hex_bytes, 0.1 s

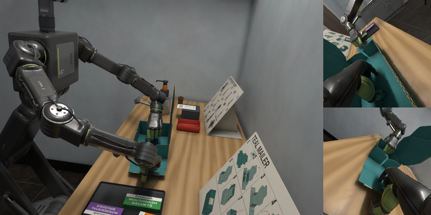R -13 589 887, 2 98 19, 12 -19 97, 29, tips 16 16 107, 16 77 108, 6 44 74, -10 40 66, -21 39 60. L -9 577 1164, -1 100 0, 5 0 100, 28, tips 15 -17 124, 15 -77 125, 6 -43 74, -10 -41 66, -22 -40 59. Base. Camera 1394, 3 32 95, 100 -8 0

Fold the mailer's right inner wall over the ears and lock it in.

80C8767FC80C804801B37800800800800800800800800800800800800800800800800800800800800800DCE800800800800800800800800800800800800800800800800800800
